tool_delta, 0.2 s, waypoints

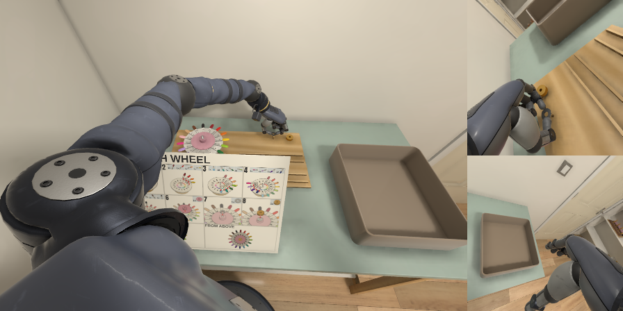R 422 228 114, 0 100 0, 68 0 74, 96, tips 15 -12 123, 21 106 124, 4 106 125, -13 107 122, -28 104 102. L 163 610 599, 0 100 1, -100 0 3, 8, tips 18 -30 107, 18 -62 108, 6 -44 67, -10 -41 60, -21 -41 54. Base. Head 43 51. Camera 645, 0 78 62, 100 0 0

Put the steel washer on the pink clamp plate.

R500500500 L507530485500500500497t500499498i501504498m500500501r500499501l500500501 B500500500 E500500
